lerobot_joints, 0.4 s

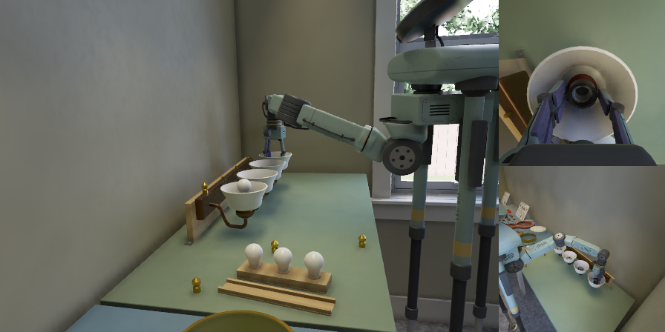R joints 20 113 99 71 66 89 -150, 569 -505 128, 0 0 -100, -88 47 0, 56. Torso joints 610. Base. Camera 678 1121 454, 0 -98 -21, -100 1 -5
{"j1.pos": 19.7, "j2.pos": 112.6, "j3.pos": 98.8, "j4.pos": 70.8, "j5.pos": 65.8, "j6.pos": 89.5, "j7.pos": -150.3, "grip.pos": 46, "t1.pos": 610.3, "forward.pos": 0.0, "left.pos": 0.0, "turn_left.pos": 0.0}

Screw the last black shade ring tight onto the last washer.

{"j1.pos": 20.1, "j2.pos": 113.6, "j3.pos": 100.2, "j4.pos": 70.7, "j5.pos": 64.7, "j6.pos": 88.8, "j7.pos": -162.5, "grip.pos": 34, "t1.pos": 610.2, "forward.pos": 0.0, "left.pos": 0.0, "turn_left.pos": 0.0}
